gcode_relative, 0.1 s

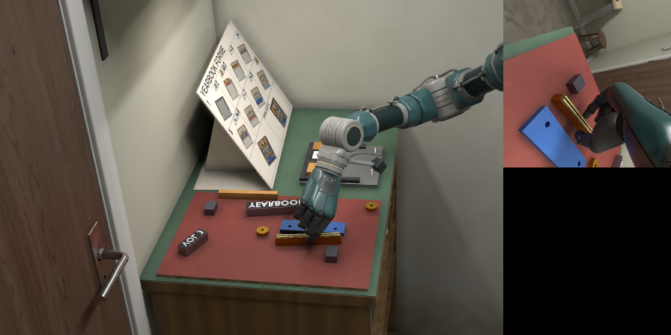R 529 -86 34, 47 -1 -88, 0 100 -1, 12, tips 15 26 125, 15 63 126, 7 43 74, -10 40 66, -21 39 60. Base. Camera 476 1349 1096, 9 -85 -52, -99 -6 -9

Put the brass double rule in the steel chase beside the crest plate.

G91 G1 X-0.3 Y0.3 Z-1.2 A0.0 B0.0 C0.0 S3.9
M100 (thumb) 0.0 2.0 0.0
M100 (index) 0.5 -2.0 0.0
